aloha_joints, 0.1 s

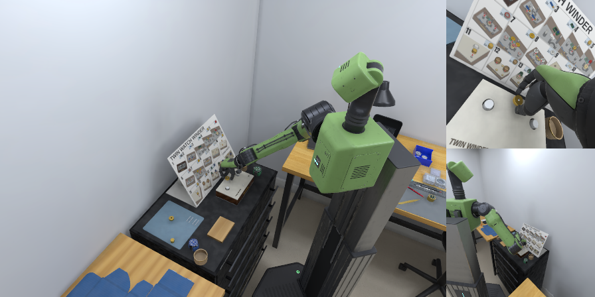R joints -25 41 107 -62 72, 340 -430 948, 1 -2 -100, 67 -74 2, 15, tips 8 25 125, 22 66 126, 7 45 69, -10 42 62. Torso joints 926. Base. Camera 637 688 2147, -18 -73 -66, -97 22 2
[-0.440, 0.715, 1.861, -1.080, 1.260, 0.16, 0.008, 0.025, 0.125, 0.022, 0.066, 0.126, 0.007, 0.045, 0.069, -0.010, 0.042, 0.062, 0.926, 0.000, 0.000, 0.000]

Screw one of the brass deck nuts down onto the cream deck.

[-0.440, 0.715, 1.861, -1.080, 1.260, 0.05, -0.001, 0.033, 0.125, 0.031, 0.060, 0.125, 0.007, 0.045, 0.068, -0.010, 0.042, 0.061, 0.926, 0.000, 0.000, 0.000]
